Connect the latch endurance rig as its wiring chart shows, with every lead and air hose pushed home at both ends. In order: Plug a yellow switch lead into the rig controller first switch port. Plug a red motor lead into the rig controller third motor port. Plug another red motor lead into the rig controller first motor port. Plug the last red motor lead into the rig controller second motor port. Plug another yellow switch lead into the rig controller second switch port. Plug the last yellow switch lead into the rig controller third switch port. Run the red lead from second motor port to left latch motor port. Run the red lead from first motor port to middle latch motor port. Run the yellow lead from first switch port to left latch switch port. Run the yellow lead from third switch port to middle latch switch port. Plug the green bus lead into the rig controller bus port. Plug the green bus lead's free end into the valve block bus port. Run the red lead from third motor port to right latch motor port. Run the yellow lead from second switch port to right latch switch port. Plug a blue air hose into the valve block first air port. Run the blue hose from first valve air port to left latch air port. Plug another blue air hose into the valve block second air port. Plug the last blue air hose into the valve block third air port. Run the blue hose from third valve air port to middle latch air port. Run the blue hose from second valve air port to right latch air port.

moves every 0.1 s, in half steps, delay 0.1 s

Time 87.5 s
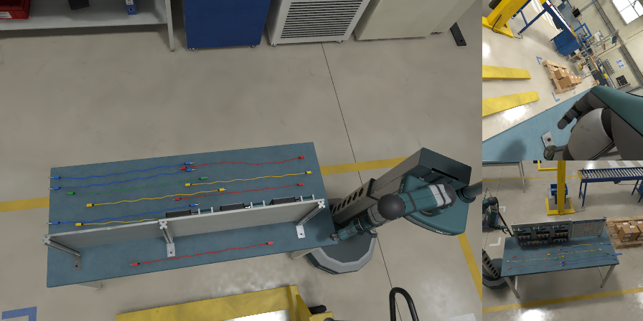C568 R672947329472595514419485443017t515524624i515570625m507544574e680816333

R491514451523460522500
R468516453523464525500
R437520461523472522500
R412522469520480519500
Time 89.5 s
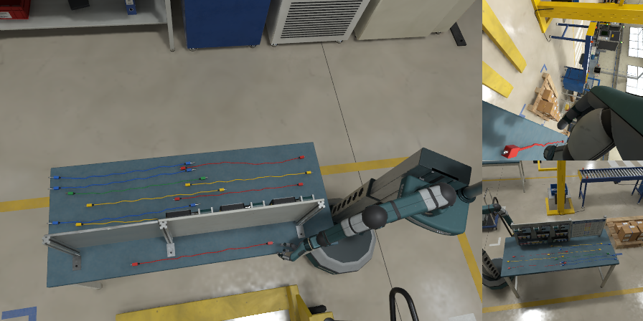C568 R603960312427559534458500409017t515524624i515569625m507544574e675842330

R493510507503500497500
R482526519507502490500
R472538529509504486500
R466542534509504483500
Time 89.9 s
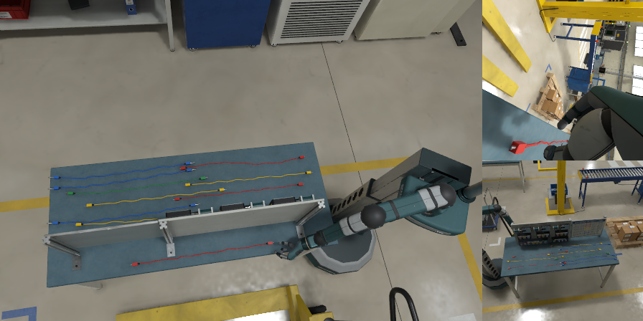C568 R601964315430561537457505410017t515524624i515569625m507544574e675843331

R469542531509504483500
R475540526508502488500
R485536516506502492500
R494532508
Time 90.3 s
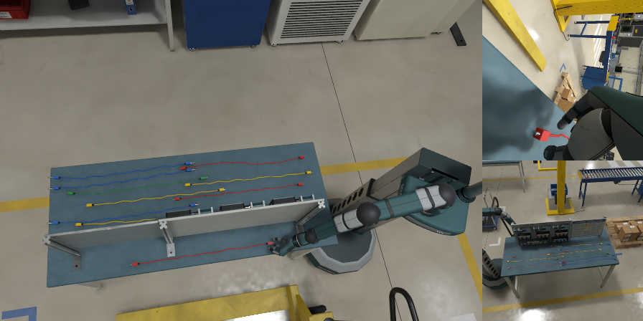C568 R595973322437565542456515411017t515524624i515569625m507544574e674851335

R499522501
R500510500500500500500
hold
Rt500504500i500495500
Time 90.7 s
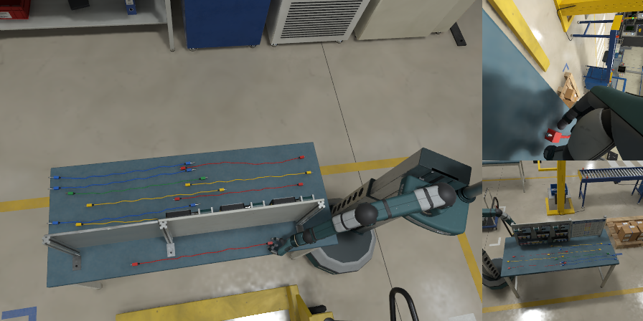C568 R595977322438566543456516412017t515524624i515569625m507544574e674856335

hold
Rt500504500i500495500
Rt500504500i500495500
R500500500i500495500
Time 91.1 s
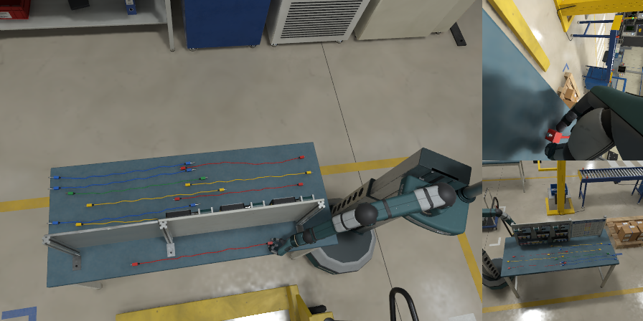C568 R595977322438566543456516412011t515528624i515564626m507544574e674856335

Rt500504500i501494500
Rt500499500i500498499
Rt501509497i502489496m500500499
Rt502520493i504481492m500500497
